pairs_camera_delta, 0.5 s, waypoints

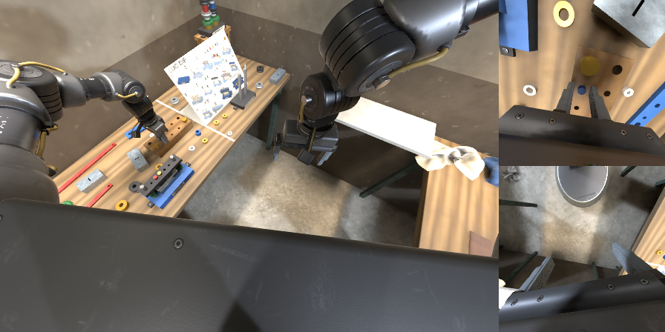R 133 -22 470, 0 48 88, -99 -10 6, 110. L -405 -125 802, 0 48 88, -85 -47 26, 28. Base. Camera 700, 0 -48 -88

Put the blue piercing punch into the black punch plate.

R: position x=+0 y=+0 z=+0 | L: position x=+0 y=+0 z=+0 rotation rx=+0.0 ry=-0.1 rz=+0.0 grip=-28 | base forward=+0 left=+0 turn_left=+0.0
